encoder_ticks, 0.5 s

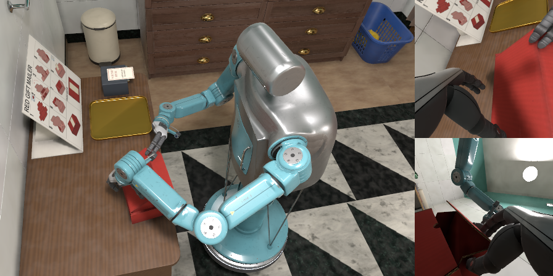R joints 13 21 -21 107 118 -38 -114, 475 -31 122, 63 70 -34, -14 53 84, 58, tips 15 10 124, 21 83 126, 4 83 125. L joints 79 26 -60 84 68 -87 9, 557 112 128, -25 16 -96, -71 65 29, 88, tips 15 5 125, 21 -99 126, 4 -99 125. Torso joints 261. Base. Camera 534 763 1234, -20 -59 -78, -97 22 8
2195,2291,1811,3270,3390,1619,753,58,15,10,124,21,83,126,4,83,125,2942,2339,1365,3002,2820,1057,2148,88,15,5,125,21,-99,126,4,-99,125,261,0,0,2048

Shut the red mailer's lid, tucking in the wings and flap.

2196,2306,1825,3276,3397,1612,766,53,16,15,125,21,81,126,4,81,125,2973,2204,1318,2755,2833,992,2107,88,15,4,125,21,-98,126,4,-99,125,261,0,0,2048
